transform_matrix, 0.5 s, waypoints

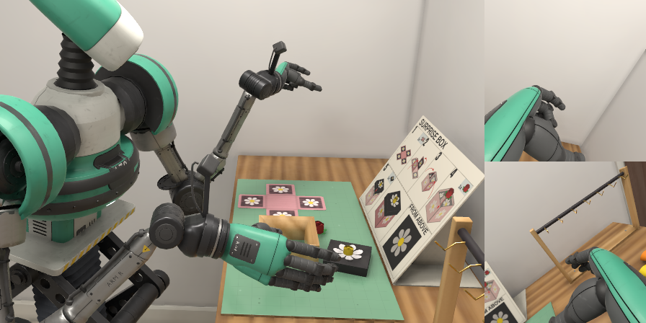R 507 -73 232, 44 80 -40, 88 -47 2, 96, tips 15 -12 123, 21 106 124, 4 106 125, -13 107 122, -28 104 102. L 376 576 355, 75 58 -32, 53 -81 -26, 51, tips 15 -1 125, 16 -91 125, 6 -43 74, -10 -40 66, -21 -39 60. Camera 637 -758 654, -30 88 -37, 94 33 1
right matrix: 0.174 0.880 0.442 0.507 0.363 -0.474 0.802 -0.073 0.915 0.021 -0.402 0.232; gripper: 0.096; thumb: 0.015 -0.012 0.123; index: 0.021 0.106 0.124; middle: 0.004 0.106 0.125; ring: -0.013 0.107 0.122; little: -0.028 0.104 0.102
left matrix: 0.406 0.525 0.748 0.376 -0.027 -0.811 0.584 0.576 0.914 -0.257 -0.315 0.355; gripper: 0.051; thumb: 0.015 -0.001 0.125; index: 0.016 -0.091 0.125; middle: 0.006 -0.043 0.074; ring: -0.010 -0.040 0.066; little: -0.021 -0.039 0.060

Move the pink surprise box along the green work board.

right matrix: 0.174 0.879 0.443 0.507 0.363 -0.475 0.801 -0.074 0.915 0.021 -0.402 0.232
left matrix: 0.557 0.245 0.794 0.368 -0.274 -0.848 0.454 0.596 0.784 -0.471 -0.405 0.272; thumb: 0.015 -0.002 0.124; index: 0.016 -0.092 0.125; middle: 0.006 -0.043 0.075; ring: -0.011 -0.040 0.066; little: -0.020 -0.039 0.060
